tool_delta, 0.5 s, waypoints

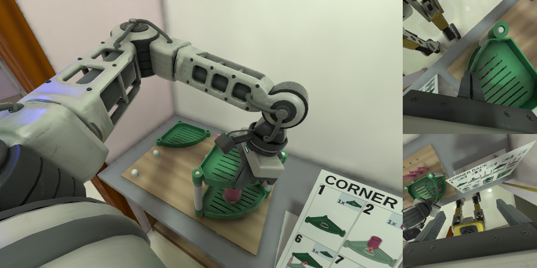R 306 44 113, 0 100 0, 76 0 -65, 110. L 89 333 226, -20 98 -2, -9 0 100, 2. Base. Head 40 39. Camera 551, 0 64 77, 100 0 0

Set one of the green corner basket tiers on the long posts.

R500500500 L496500516500500500498 B500500500
